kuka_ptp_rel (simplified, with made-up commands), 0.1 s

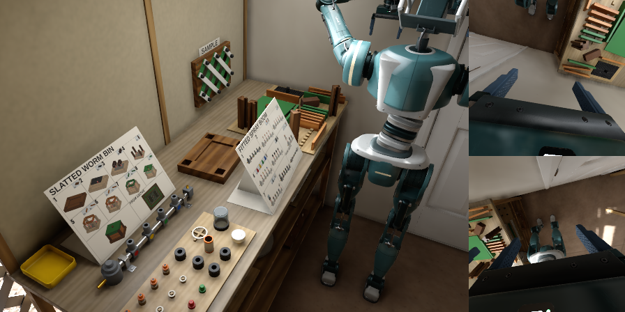R joints 143 25 -111 88 -43 97 -123, 404 -103 1332, 0 0 -100, 0 -100 0, 110. L joints 140 39 -109 103 -51 97 -121, 382 165 1291, 0 0 -100, 0 100 0, 110. Torso joints 487. Base. Camera -1423 2 1835, 71 38 -59, 46 -89 -1

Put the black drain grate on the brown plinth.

L: PTP_REL {A1 0.05, A2 -0.01, A3 0.06, A4 -0.13, A5 0.06, A6 0.14, A7 -0.05}
L: GRIP(70.0)
